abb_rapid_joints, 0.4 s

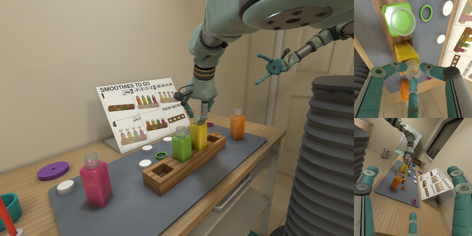R joints -49 114 18 109 10 65 119, 424 -221 289, 15 99 -8, 99 -15 1, 142, tips 0 -82 147, 71 41 147, -71 41 147. L joints 104 68 -109 117 -111 71 49, 481 301 169, 29 -24 -92, 91 36 20, 29, tips 0 24 145, 19 -11 145, -19 -11 145. Torso joints 368. Base. Camera 168 748 346, 65 -70 -31, -74 -67 -5
T_ROB_R: MoveAbsJ [-49.3,113.9,18.0,109.5,10.2,64.8,119.4], vmax, fine, tool0;
T_ROB_R: g_MoveTo 142.1;
T_ROB_R: Set_thumb [0.0,-81.8,146.7];
T_ROB_R: Set_index [70.7,40.8,146.7];
T_ROB_R: Set_middle [-70.7,40.8,146.7];
T_ROB_L: MoveAbsJ [104.2,67.9,-108.6,117.0,-111.2,71.1,49.2], vmax, fine, tool0;
T_ROB_L: g_MoveTo 28.6;
T_ROB_L: Set_thumb [0.0,23.6,145.3];
T_ROB_L: Set_index [18.9,-10.8,145.2];
T_ROB_L: Set_middle [-18.8,-10.5,144.9];
Set_torso [368.2];
Set_base [0.0,0.0,0.0];

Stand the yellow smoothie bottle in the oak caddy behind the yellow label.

T_ROB_R: MoveAbsJ [-49.5,113.9,18.1,109.4,10.2,64.9,119.2], vmax, fine, tool0;
T_ROB_L: MoveAbsJ [104.2,67.6,-111.1,117.0,-111.5,68.3,50.5], vmax, fine, tool0;
T_ROB_L: g_MoveTo 13.9;
T_ROB_L: Set_thumb [0.0,9.8,139.4];
T_ROB_L: Set_index [1.5,-0.1,135.3];
T_ROB_L: Set_middle [-5.4,0.0,136.8];
Set_torso [369.4];
